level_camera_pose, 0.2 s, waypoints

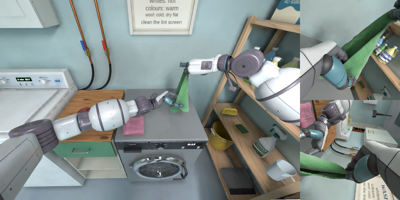R 201 270 578, -12 43 90, -99 -8 -9, 0, tips 20 48 154, 30 66 156, 6 68 153. L 189 480 544, 94 32 -13, -14 1 -99, 27, tips 21 -34 153, 30 -82 155, 6 -82 155. Base. Head 0 40. Camera 1517, 0 64 76, 100 0 0
R550568394488543590401492491000t500500500i500500500m500500500 L547620386594532487486501401027t500500500i500500500m500500500 B500500500 E500500

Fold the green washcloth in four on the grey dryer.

Rt502517495i499485495 L547620387593533483481500402028
